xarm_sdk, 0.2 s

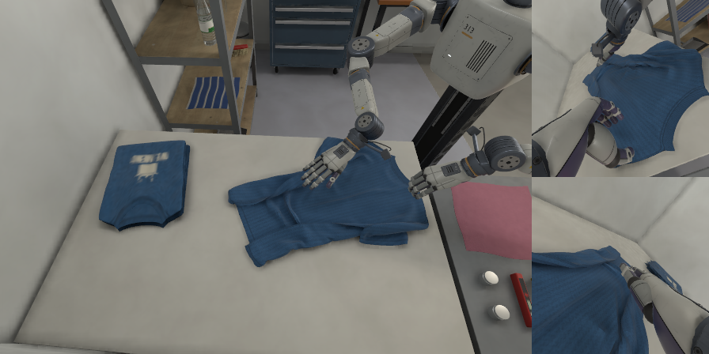R 714 72 854, 24 3 -97, 97 7 24, 29, tips 56 104 74, 27 144 97, 5 153 102, -18 145 97, -40 123 85. L 485 263 897, 0 0 -100, -87 48 0, 53, tips 15 -13 124, 21 -81 125, 4 -81 125, -12 -81 122, -27 -83 110. Base. Camera 1121 407 1641, -24 -48 -84, -88 48 -2
right.set_servo_cartesian([713.8, 71.5, 854.2, 166.1, -0.8, 94.6])
right.set_gripper_position(261)
right.move_thumb(56.0, 103.9, 74.2)
right.move_index(26.8, 143.7, 96.9)
right.move_middle(4.5, 153.1, 102.1)
right.move_ring(-17.9, 145.3, 97.4)
right.move_little(-39.7, 123.3, 85.1)
left.set_servo_cartesian([485.2, 263.0, 897.0, 179.9, -0.3, -119.0])
left.set_gripper_position(465)
left.move_thumb(14.8, -13.2, 124.2)
left.move_index(20.9, -80.7, 125.4)
left.move_middle(3.9, -80.8, 125.1)
left.move_ring(-12.5, -80.5, 121.8)
left.move_little(-27.3, -83.3, 109.6)
base.move(0.0, 0.0, 0.0)

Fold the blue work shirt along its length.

right.set_servo_cartesian([692.2, 51.6, 865.8, 169.3, -0.9, 91.5])
right.set_gripper_position(259)
right.move_thumb(55.6, 103.9, 74.4)
right.move_index(27.1, 143.0, 96.4)
right.move_middle(4.1, 152.5, 102.6)
right.move_ring(-17.9, 145.3, 97.5)
right.move_little(-39.7, 123.3, 85.2)
left.set_servo_cartesian([500.6, 278.6, 911.5, 179.8, 0.2, -116.2])
left.set_gripper_position(464)
left.move_thumb(14.8, -13.3, 124.3)
left.move_index(20.9, -81.2, 125.3)
left.move_middle(3.9, -81.3, 125.1)
left.move_ring(-12.4, -79.9, 121.7)
left.move_little(-27.2, -83.3, 109.7)
base.move(0.0, -0.1, 0.0)
